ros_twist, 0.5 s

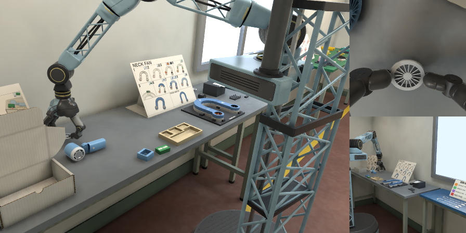R 543 654 34, 1 0 -100, 80 61 1, 41, tips 0 -33 158, 30 112 167, 0 30 160, -30 111 168. Base. Camera -572 961 626, 72 -57 -40, -59 -80 7

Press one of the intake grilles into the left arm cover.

twist: {linear: {x: -0.046, y: -0.264, z: 0.033}, angular: {x: 0.00, y: 0.00, z: 0.13}}
gripper: {position: 0.026}
thumb: {thumb_x: 0.000, thumb_y: 0.000, thumb_z: 0.000}
index: {index_x: 0.000, index_y: -0.007, index_z: 0.002}
middle: {middle_x: 0.000, middle_y: 0.000, middle_z: 0.000}
ring: {ring_x: 0.000, ring_y: -0.003, ring_z: 0.001}
cmd_vel: {linear: {x: 0.000, y: 0.000}, angular: {z: 0.000}}
